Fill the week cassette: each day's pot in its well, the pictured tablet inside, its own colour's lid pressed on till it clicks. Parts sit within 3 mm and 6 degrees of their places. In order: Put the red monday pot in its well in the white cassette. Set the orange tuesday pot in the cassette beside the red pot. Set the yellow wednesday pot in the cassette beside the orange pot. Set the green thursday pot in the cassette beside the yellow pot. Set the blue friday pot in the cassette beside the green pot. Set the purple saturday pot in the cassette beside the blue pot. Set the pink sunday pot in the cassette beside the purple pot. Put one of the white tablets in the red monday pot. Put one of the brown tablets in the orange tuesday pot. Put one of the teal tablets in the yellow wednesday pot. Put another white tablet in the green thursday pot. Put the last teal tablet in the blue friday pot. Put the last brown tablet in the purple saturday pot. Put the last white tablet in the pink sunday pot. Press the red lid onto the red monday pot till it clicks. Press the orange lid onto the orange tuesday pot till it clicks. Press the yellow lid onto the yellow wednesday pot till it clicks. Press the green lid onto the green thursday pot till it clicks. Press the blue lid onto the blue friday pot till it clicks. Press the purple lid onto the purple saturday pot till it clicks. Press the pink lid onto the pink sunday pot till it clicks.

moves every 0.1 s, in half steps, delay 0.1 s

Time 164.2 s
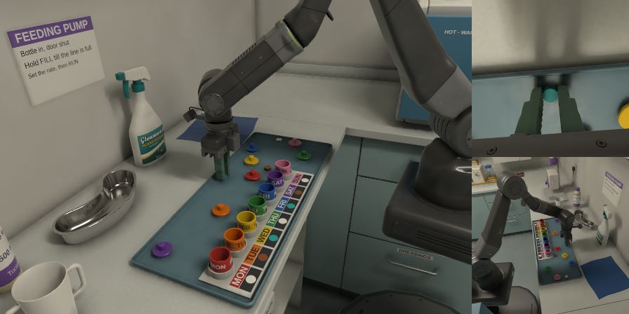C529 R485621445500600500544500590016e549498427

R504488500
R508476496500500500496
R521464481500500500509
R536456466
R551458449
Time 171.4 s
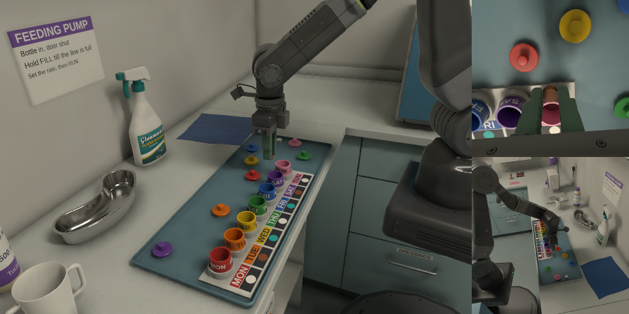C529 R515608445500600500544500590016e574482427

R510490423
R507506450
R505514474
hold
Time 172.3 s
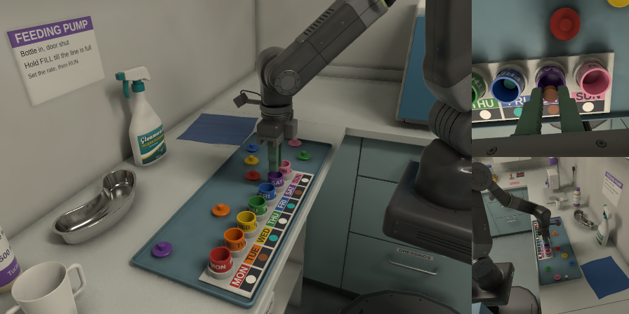C529 R517608431500600500544500590016e578480420

R502522502
R502516500500500502505
hold
hold
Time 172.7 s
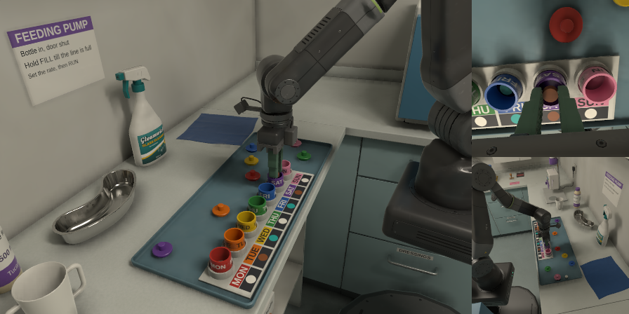C529 R517612431500600500544500590016e575482420

hold
hold
hold
hold
hold
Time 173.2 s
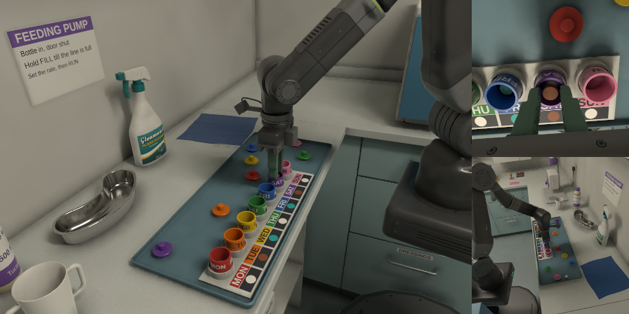C529 R517612431499600500544500590021e575482420

hold
hold
hold
hold
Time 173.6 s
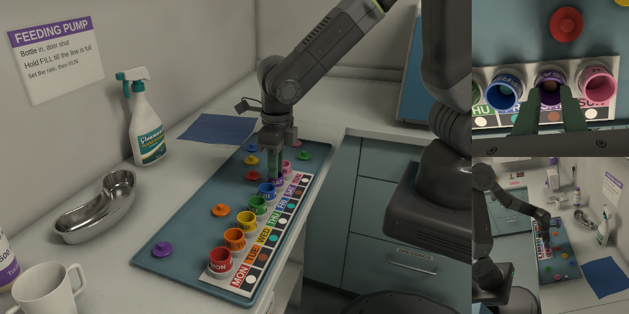C529 R517612431499600500544500590021e575482420

R502490508500498500500
R503482518500494500505
R506480534500482500500
R511486548500468500500
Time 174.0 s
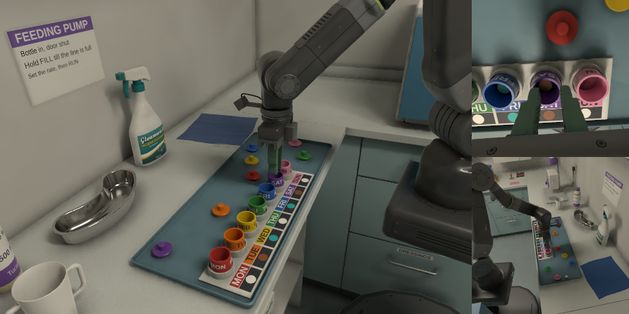C529 R517609433499600500541500591021e576481421

R511494555500462500500
R511498555500462500500
R509502554500462500500
R509504554500460500500
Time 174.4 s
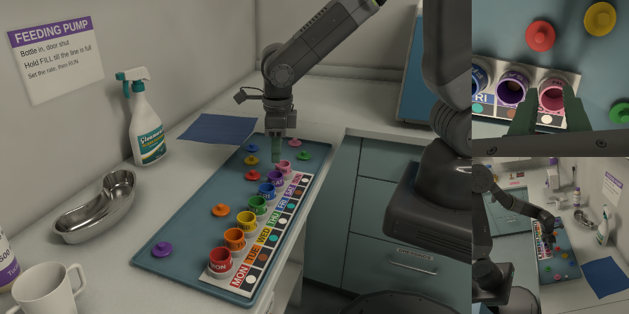C529 R519608445499600499515501599026e578480425

R511504555502460500500
R511504555502462500500
R511504553500462500500
R509504554500462500500
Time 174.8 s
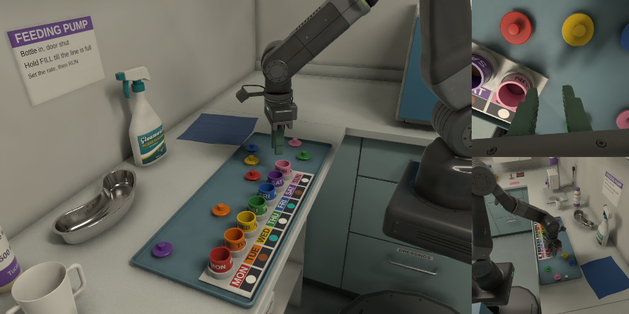C529 R521609456500600499486500599026e576481430

R509504556502462500500
R509506554502460500500
R511506553500460500500
R511504553500462500500
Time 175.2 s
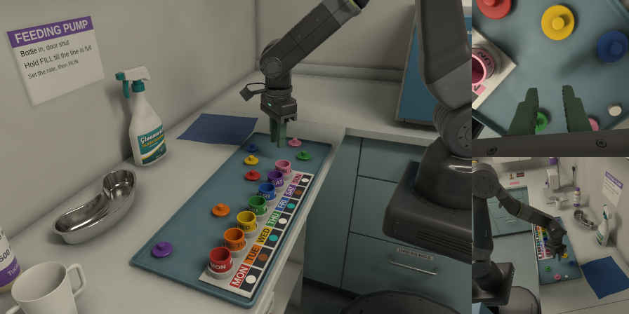C529 R522611468500600499458500591026e575482436

R511504555500462500500
R509504554502462500500
R509504554502462500500
R509506554500462500500
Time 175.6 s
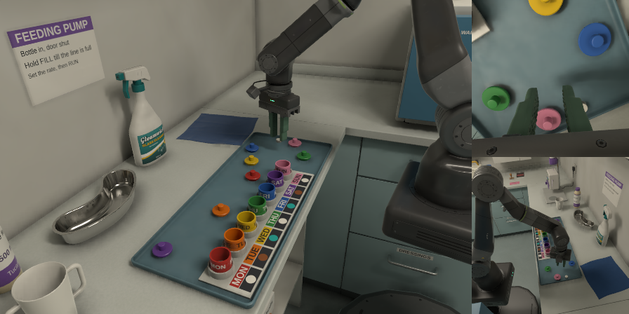C529 R524612480500600500434500575026e573484442

R511508553500462500500
R511508552500464502500
R508510540502474502500
R505512528502488500500
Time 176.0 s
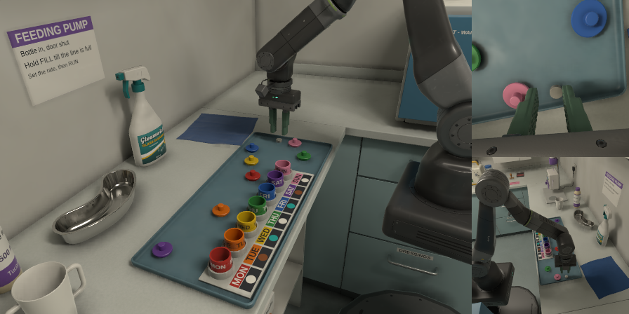C529 R526614491500600499416500555026e571486448

R503506514
hold
hold
R502500498
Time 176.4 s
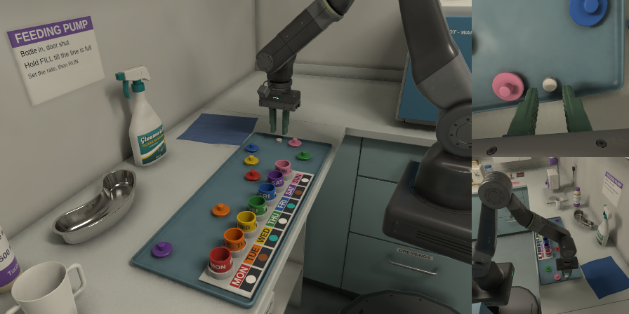C529 R526615494500600500415500552026e570487451

R502502500
R502514498
R504526496
R502528496
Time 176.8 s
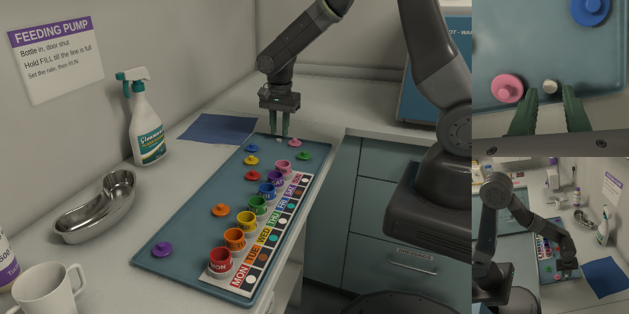C529 R527618494500600500415500552026e569488451

R502520498
R502510498
hold
hold
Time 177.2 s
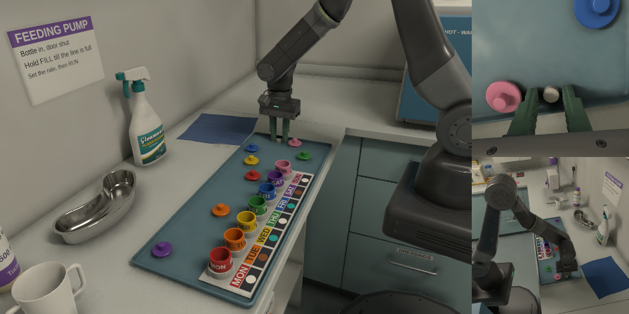C529 R527621493500600500415500552026e567490453

R502498500500500500497
R502498500500500500496
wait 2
R502498500500500500497
hold
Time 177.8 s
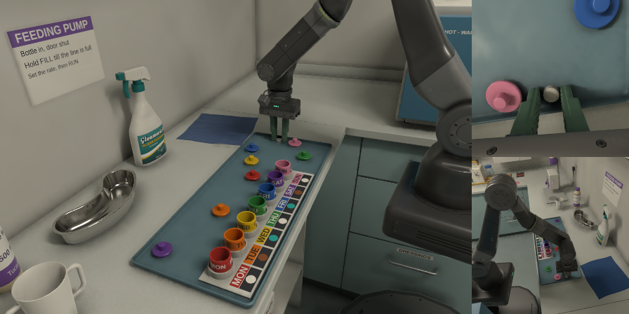C529 R527621494500600500415500552022e567490453

R502500498500500500497
hold
R502500498500500502497
hold
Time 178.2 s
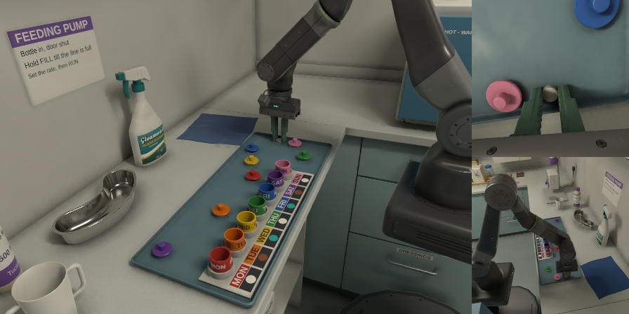C529 R527621494501600500415501552017e567490453

R502500500500500500500
R502500500500500500496
R502500498500500500509
hold
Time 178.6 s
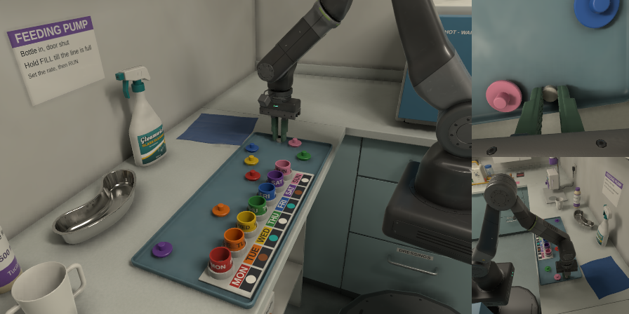C529 R527621494500600500415500552016e567490453

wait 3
R502486496
R501474490500502500500
R499468480500514500500
R498470470500528500500
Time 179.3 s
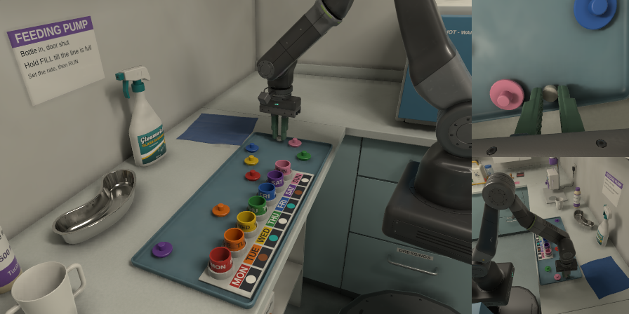C529 R527619493500600500415500553016e569488451

R498474462500536500500
R498480460500540500500
R498484458500540500500
R500486456500538500500
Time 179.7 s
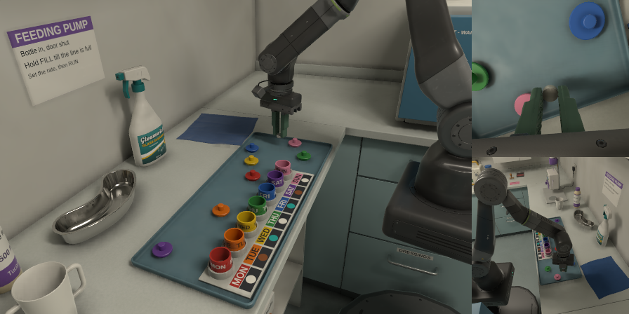C529 R526613485500600500431500572016e572485446

R500488454498538500500
R500490456498540500500
R500492456500540500500
R498492454500538500500
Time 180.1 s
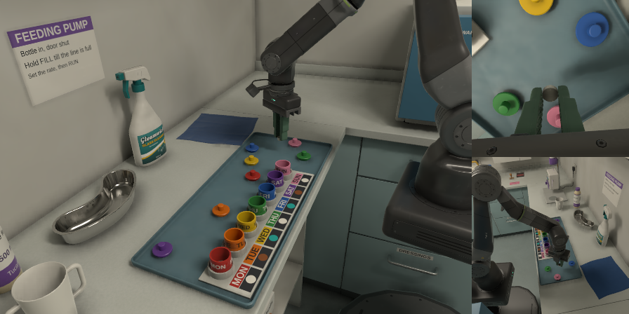C529 R525611476500600500454500589016e575483440

R498492454500538500500
R500492456500538500500
R500492456500540500500
R498492456498540500500
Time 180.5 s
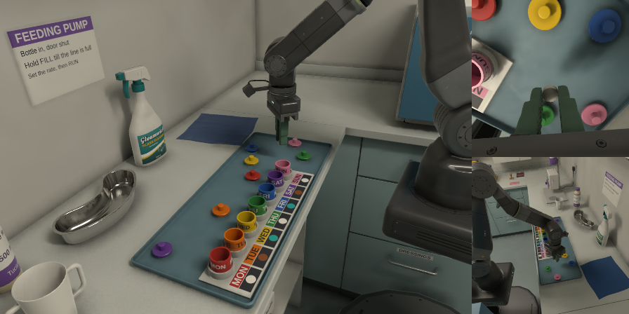C529 R525609466500600500482500598016e577481435

R498492456498538500500
R500492456500538500500
R500492454500538500500
R498494454500540502500
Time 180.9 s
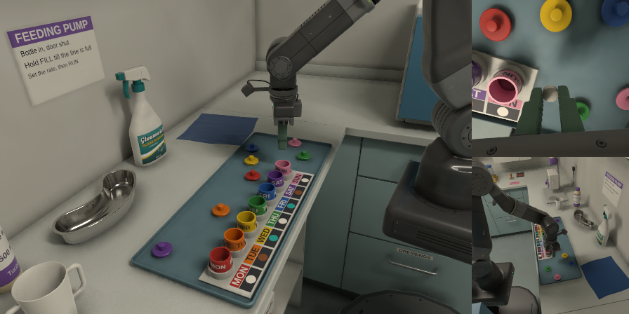C529 R524608457500600500511500599016e579480431

R498496456500540502500
R500498458498536500500
R500500464498526500500
R499504472500514500500
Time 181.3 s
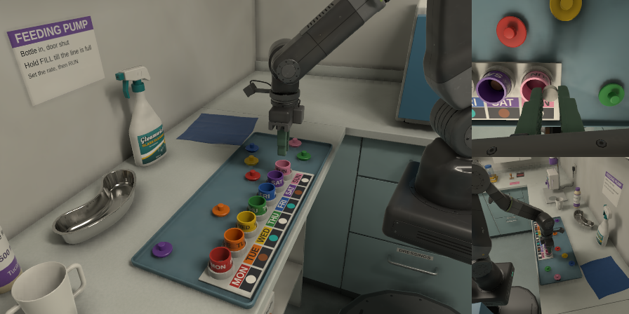C529 R523607447500600500538500592016e581479427

R499504484
hold
hold
hold
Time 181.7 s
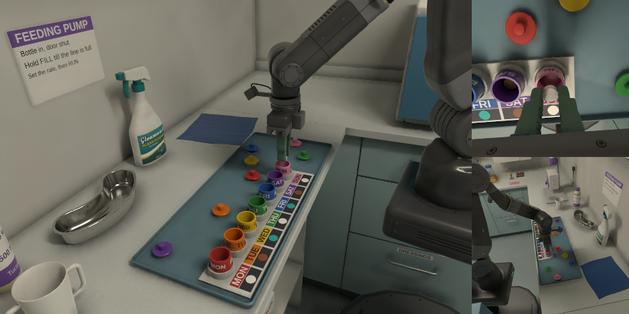C529 R523608443500600500544500590016e581479425

R502508500
R502518500
R502520500
R502514500500502500510
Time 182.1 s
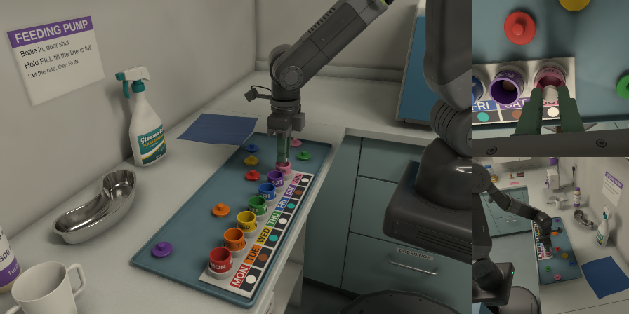C529 R523610443500600500544500590016e579480425

R502508500500502500505
hold
hold
R502498502
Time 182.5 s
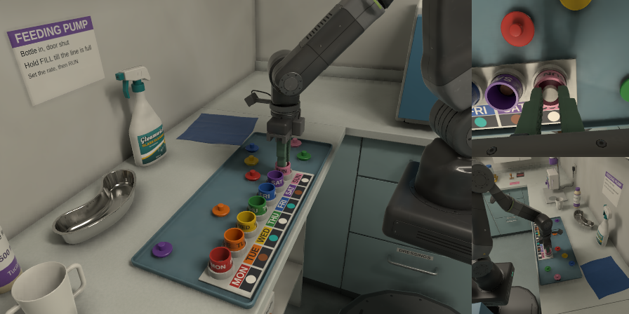C529 R523612443500600500545500589025e577481425

hold
hold
hold
R494492500
R482488501500500500505
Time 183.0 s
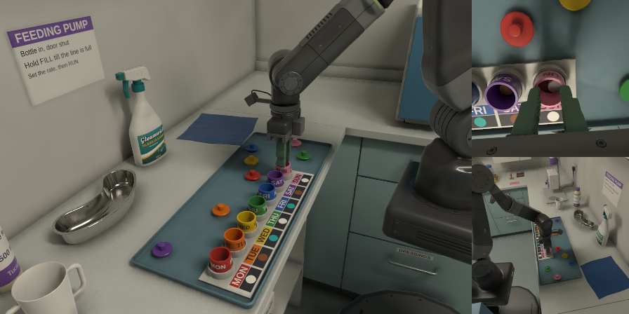C529 R523612443500600500545500589021e577481425

R458490502
R436496501
R426508502
R432516502
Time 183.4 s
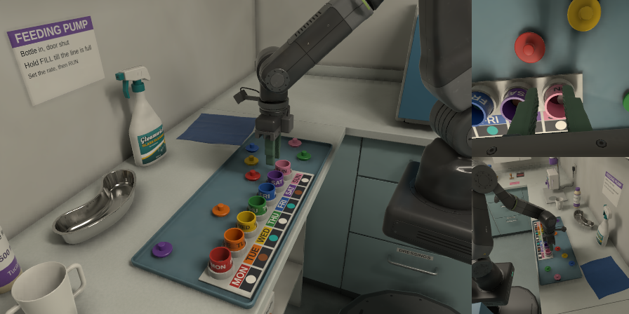C529 R515610444500600500545500589026e573482425

R454520502
R480518501
R496510500
hold
